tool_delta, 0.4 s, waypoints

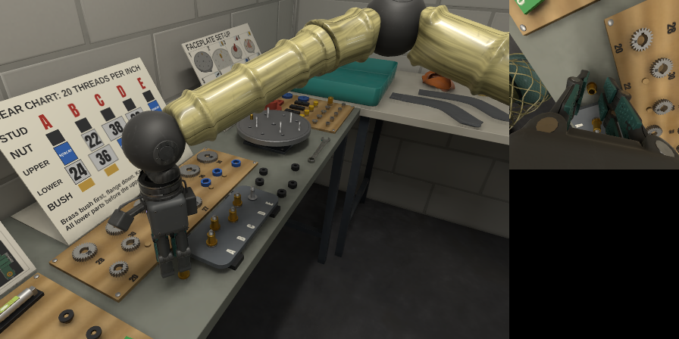R -139 464 443, 0 100 0, -42 0 91, 29. Camera 509, 1 53 85, 100 -1 0

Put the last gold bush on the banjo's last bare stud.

R499500524500500501500
